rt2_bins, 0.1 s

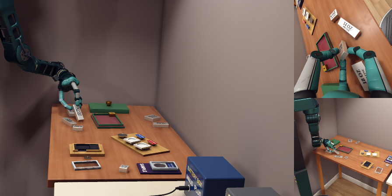R 339 236 922, 53 -41 -74, -58 45 -67, 28, tips 0 -20 153, 20 12 153, -20 12 153. Base. Camera 1111 -1521 1393, -24 95 -21, 96 26 7

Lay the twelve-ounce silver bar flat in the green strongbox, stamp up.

0 128 128 128 128 128 128 212 128 130 128 128 129 128 128 128 128 128 128 128
